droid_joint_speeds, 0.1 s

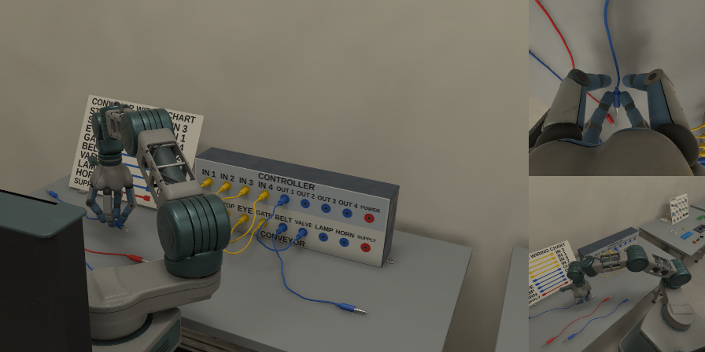R joints 41 -94 57 54 0 70 121, 502 300 865, 0 -1 -100, 35 -94 0, 26, tips 0 -26 158, 26 0 158, 0 19 159, -19 0 160. Torso joints 568. Base. Camera -749 -604 1625, 86 33 -38, 37 -93 5

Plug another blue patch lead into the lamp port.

[0.00, 0.00, 0.00, 0.00, 0.00, 0.00, 0.00, 0.93, 0.000, 0.000, 0.000, 0.000, 0.000, 0.000, 0.000, 0.000, 0.000, 0.000, 0.000, 0.000, 0.000, 0.000, 0.000, 0.00]
